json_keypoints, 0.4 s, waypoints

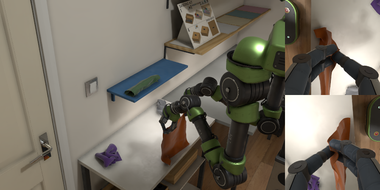R 467 -101 227, 20 -2 -98, -98 3 -20, 0, tips 0 -4 146, 12 4 147, -12 7 147. L 455 106 227, 20 2 -98, 98 8 20, 0, tips 0 7 146, 12 -1 147, -12 -3 148. Camera -189 1071 1093, 55 -67 -50, -76 -64 1
{"right": {"points": [443.0, -99.4, 345.0, 476.5, -101.6, 229.4, 456.9, -100.9, 225.4], "thumb": [0.0, -4.4, 145.6], "index": [11.5, 3.8, 146.7], "middle": [-11.5, 7.3, 147.2]}, "left": {"points": [430.7, 103.9, 344.1, 464.4, 106.7, 228.5, 444.8, 105.0, 224.5], "thumb": [0.0, 6.9, 146.1], "index": [11.5, -1.2, 147.2], "middle": [-11.5, -3.0, 147.7]}}

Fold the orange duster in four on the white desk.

{"right": {"points": [484.0, -97.9, 305.6, 523.6, -99.2, 191.9, 504.3, -98.6, 186.9], "thumb": [0.0, 7.9, 139.5], "index": [11.5, -5.4, 142.5], "middle": [-11.5, -3.5, 142.4]}, "left": {"points": [470.9, 106.2, 305.0, 510.5, 109.5, 191.4, 491.1, 107.8, 186.3], "thumb": [0.0, -5.9, 140.3], "index": [11.5, 7.9, 143.3], "middle": [-11.5, 8.2, 142.0]}}
